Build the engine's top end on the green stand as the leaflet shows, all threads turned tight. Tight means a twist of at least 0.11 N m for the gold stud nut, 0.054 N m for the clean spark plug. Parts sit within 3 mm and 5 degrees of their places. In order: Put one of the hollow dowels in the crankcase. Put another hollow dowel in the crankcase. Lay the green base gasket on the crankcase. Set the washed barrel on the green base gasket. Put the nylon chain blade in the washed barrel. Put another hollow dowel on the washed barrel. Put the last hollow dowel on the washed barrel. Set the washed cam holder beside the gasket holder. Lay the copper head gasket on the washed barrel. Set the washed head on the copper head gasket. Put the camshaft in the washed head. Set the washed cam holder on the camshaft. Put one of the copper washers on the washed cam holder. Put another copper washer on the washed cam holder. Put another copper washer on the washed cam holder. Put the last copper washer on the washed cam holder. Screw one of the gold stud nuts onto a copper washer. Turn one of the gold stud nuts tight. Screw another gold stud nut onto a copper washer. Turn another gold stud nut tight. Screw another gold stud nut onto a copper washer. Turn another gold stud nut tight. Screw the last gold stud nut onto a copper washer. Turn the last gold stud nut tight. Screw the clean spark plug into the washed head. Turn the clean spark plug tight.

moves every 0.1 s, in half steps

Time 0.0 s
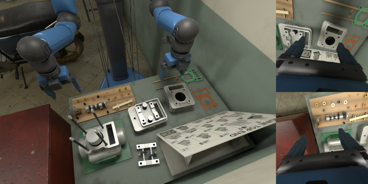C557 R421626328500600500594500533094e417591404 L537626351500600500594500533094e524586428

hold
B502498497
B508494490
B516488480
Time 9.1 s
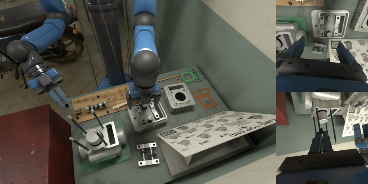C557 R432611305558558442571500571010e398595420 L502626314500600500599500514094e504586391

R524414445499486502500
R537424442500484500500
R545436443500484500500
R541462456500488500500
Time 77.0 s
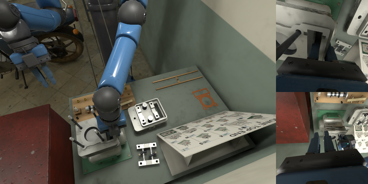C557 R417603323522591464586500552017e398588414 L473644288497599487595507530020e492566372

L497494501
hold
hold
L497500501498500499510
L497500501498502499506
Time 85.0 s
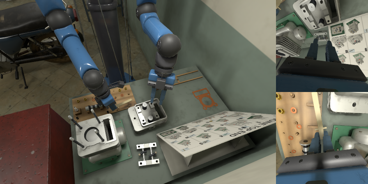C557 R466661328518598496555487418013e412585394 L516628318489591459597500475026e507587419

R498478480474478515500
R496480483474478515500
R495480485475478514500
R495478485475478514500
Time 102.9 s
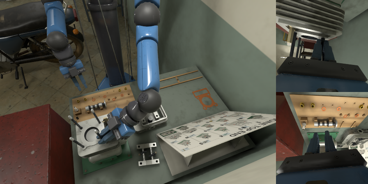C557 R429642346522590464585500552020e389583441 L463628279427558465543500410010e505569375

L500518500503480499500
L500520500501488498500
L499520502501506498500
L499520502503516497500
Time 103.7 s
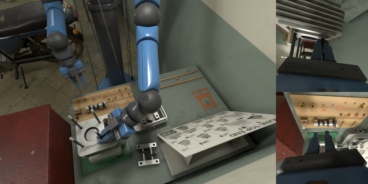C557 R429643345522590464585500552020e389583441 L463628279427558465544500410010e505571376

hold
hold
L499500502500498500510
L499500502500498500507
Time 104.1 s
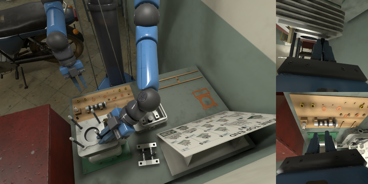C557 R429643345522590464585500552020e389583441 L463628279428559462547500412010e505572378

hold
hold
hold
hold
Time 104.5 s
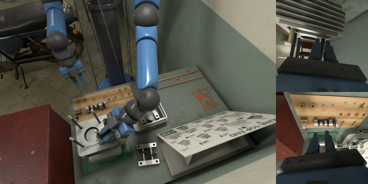C557 R429643345522590464585500552020e389583441 L463628279429559462547500412017e505572378

L501500498
hold
hold
hold
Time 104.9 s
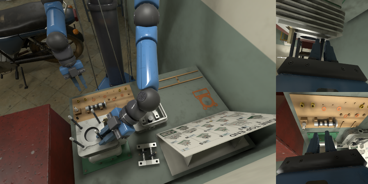C557 R429643345522590464585500552020e389583441 L463628279429559462547500412017e505572378

hold
L499496502
hold
L502498501
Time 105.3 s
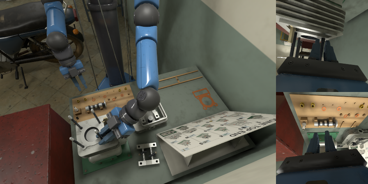C557 R429643345522590464585500552020e389583441 L463628279429559462547500412017e505572378

hold
L500498500
hold
L500500500500500500483
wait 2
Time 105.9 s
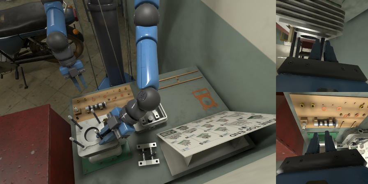C557 R429643345522590464585500552020e389583441 L463628279429559462547500412014e505572378

hold
hold
hold
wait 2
L497498501502502494500
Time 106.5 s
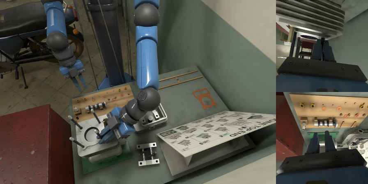C557 R429643345522590464585500552020e389583441 L463628279429559462547500412010e505572378

L497498501506500490500
hold
L497496501500500500500
L500496500494500510500
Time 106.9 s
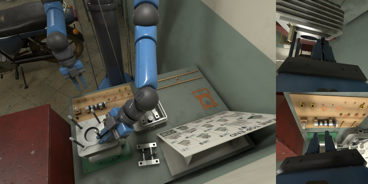C557 R429643345522590464585500552020e389583441 L463628279431562463547500412010e504572378

L501496503491500518500
L501496503493500512500
hold
L497498501503500497500
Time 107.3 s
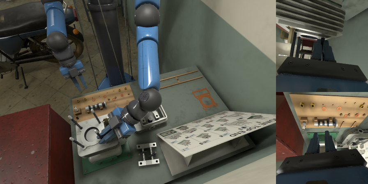C557 R429643345522590464585500552020e389583441 L463627279427556461547500412010e505572379

L497498501505500493500
L497498501502500494500
hold
hold
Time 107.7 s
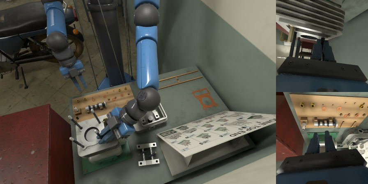C557 R429643345522590464585500552020e389583441 L463628279429559462547500412010e505572378

L497506501500508500500
L497514501500512500500
L500518500500496500500
L500520500501478498500
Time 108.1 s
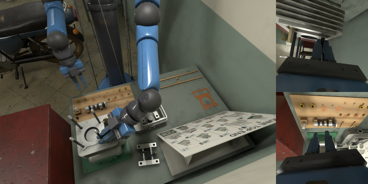C557 R429642346522590464585500552020e389583441 L463628279427558463545500411010e505570376

L500522500503488497500
L497524501503508497500
L497524501503516497500
L499520502503516497500
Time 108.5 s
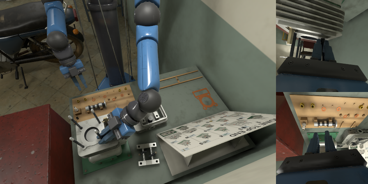C557 R429642346522590464585500552020e389583441 L463628279427558464543500410010e505570376

L499512502503504497500
L500502500503490497500
L500500500501490498500
hold
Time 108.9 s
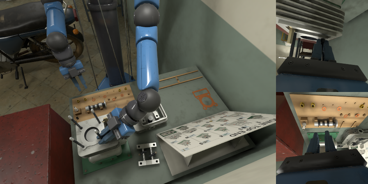C557 R429643345523590464585500552020e389583441 L463628279428559463546500411010e505571377

L499500502500498500500
hold
hold
hold
hold
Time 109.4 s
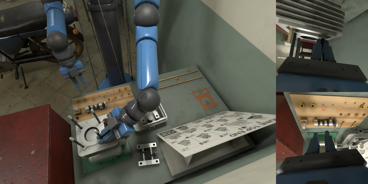C557 R429643345522590464585500552020e389583441 L463628279429559462547500411010e505571378

hold
hold
hold
L499500502500500500510
L499500502500500500507
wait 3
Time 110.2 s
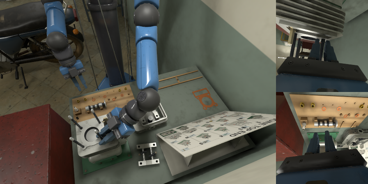C557 R429643345522590464585500552020e389583441 L463628279429559462546500411017e505572378

hold
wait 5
L501500498
hold
hold
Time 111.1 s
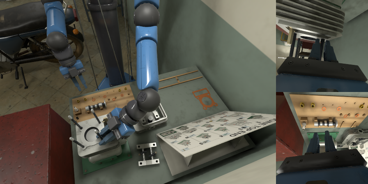C557 R429643345522590464585500552020e389583441 L463628279429559462547500411017e505571377

L500498500
hold
L499496502
L501494503
hold
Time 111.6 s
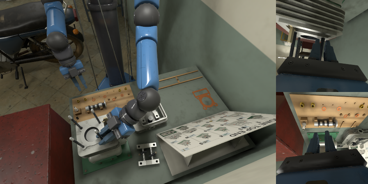C557 R429643345522590464585500552020e389583441 L463628279429559462547500412017e505572378

hold
hold
L500500500500500500483
hold
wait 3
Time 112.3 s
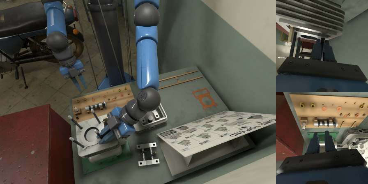C557 R429643345522590464585500552020e389583441 L463628279429559462547500411010e505572378

hold
hold
hold
L498498499504500495500
L498498499506500491500
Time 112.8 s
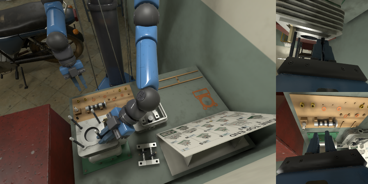C557 R429643345522590464585500552020e389583441 L463628279430562464546500411009e505571378

hold
hold
L500496500494498509500
L500496500491500518500
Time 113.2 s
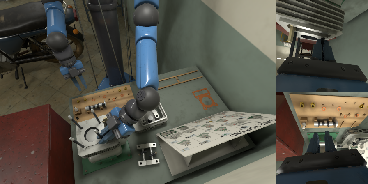C557 R429643345522590464585500552020e389583441 L463628279428559462547500412010e505572378

L500496500492500514500
L500496500498500504500
L498498499502500494500
L498498499504500491500
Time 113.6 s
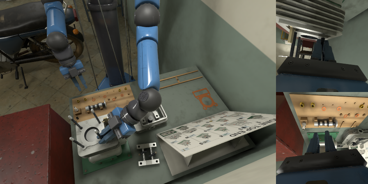C557 R429643345522590464585500552020e389583441 L463628279428558462546500411010e505572378

hold
hold
L498508499500508500500
L498516499500510500500
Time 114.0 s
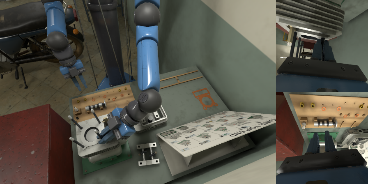C557 R429642346522590464585500552020e389583441 L463628279427559465543500410010e505570376

L498520499500494500500
L501522498501478498500
L498524499503488497500
L497526501503506497500
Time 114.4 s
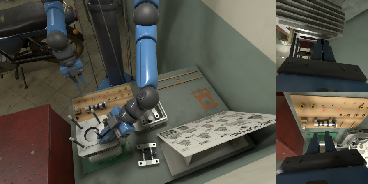C557 R429642346523590464585500552020e389583441 L463628279429558460549500413010e505572379

L497522501503516499500
L499518502503516499500
L500510500503504497500
L500500500502490494500
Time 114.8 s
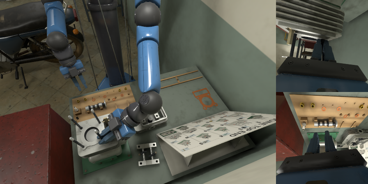C557 R429643345522590464585500552020e389583441 L463628279427558465544500410010e506569374

L500498500
L498496499500496500500
hold
hold
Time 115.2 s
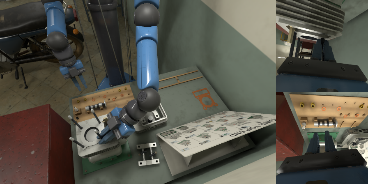C557 R429642345522590464585500552020e389583441 L463628279429559462547500412010e505571378

L500502500500500500510
L500502500500500500507
hold
hold
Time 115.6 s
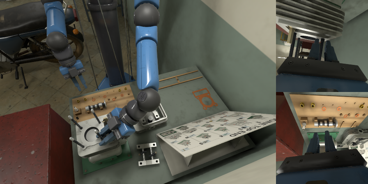C557 R429643345522590464585500552020e389583441 L463628279429559462547500412018e505571378

L499500502
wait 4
L500500500
hold
hold
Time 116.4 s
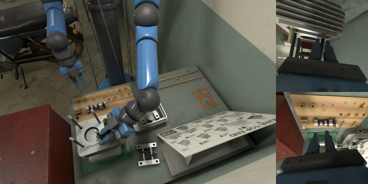C557 R429643345522590464585500552020e389583441 L463628279429559462547500412017e505571378

R497506486506504502500 L512490507
R491514468511508505500 L526480515
R489524448517510507500 L539478527503496499500
R486532429525512508500 L546482536506490496500
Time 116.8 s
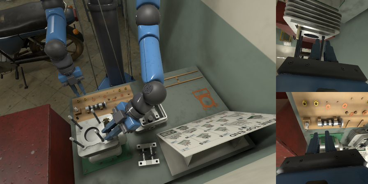C557 R427647337517595472588498547020e393586432 L469624283430560461549501413017e507575383

R480534423531512508500 L542500550509482493500
R471536428532512511500 L537518558513474490500
R461546441531512515500 L536526564513470488500
R456554459526512517500 L537528569514470486500
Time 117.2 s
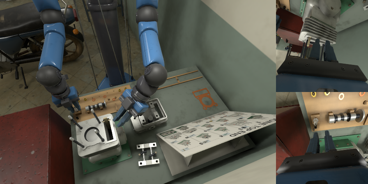C557 R421655323508599492592496538020e400587405 L477627295442568456563504423017e507583401

R466548478516508513500 L538528572516468487500
R480536492507506509500 L538528572516468487500
R491520501502504505500 L540528572516468487500
L540528572516468487500
